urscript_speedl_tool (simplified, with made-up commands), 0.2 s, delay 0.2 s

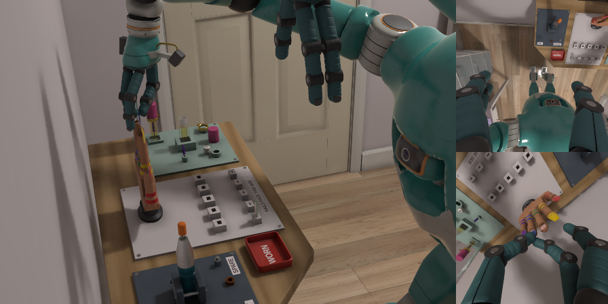R -185 474 1022, -13 99 -6, -39 -10 -91, 19, tips 0 -3 142, 12 58 147, -12 8 144. L 77 276 697, 0 100 0, -25 0 97, 126, tips 0 75 145, 12 -74 147, -12 -74 147. Base. Camera 1484, -3 49 87, 100 5 0

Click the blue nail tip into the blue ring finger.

right: speedl(in_tool([0.004, 0.000, -0.015, 0.00, 0.00, 0.00]), a=5)
right: rq_move(225)
right: set_thumb([0.000, 0.000, 0.000])
right: set_index([0.000, 0.000, 0.000])
right: set_middle([0.000, 0.000, 0.000])
left: speedl(in_tool([0.000, 0.000, 0.000, 0.00, 0.00, 0.00]), a=5)
left: rq_move(0)
left: set_thumb([0.000, 0.000, 0.000])
left: set_index([0.000, 0.000, 0.000])
left: set_middle([0.000, 0.000, 0.000])
set_base([0.000, 0.000, 0.00])
